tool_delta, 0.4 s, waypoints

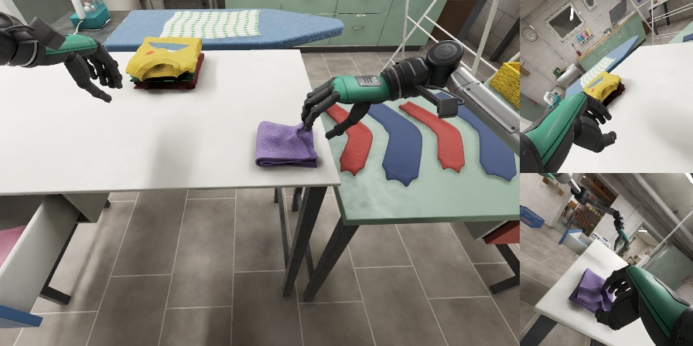R 123 327 395, -47 88 -1, -88 -47 0, 39, tips 14 20 124, 21 74 125, 4 74 125, -13 75 121, -28 77 110. L -299 269 448, 11 97 19, -20 21 -96, 22, tips 15 -28 125, 21 -65 125, 4 -66 125, -13 -66 122, -27 -69 109. Base. Head 0 42. Camera 1283, 0 76 65, 100 0 0

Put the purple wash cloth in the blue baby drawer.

R498521507526500500513t500492500i500507500m500507500r500507500l500507500 L500500500500500500501t500500500i500500500m500500500r500500500l500500500 B500500500
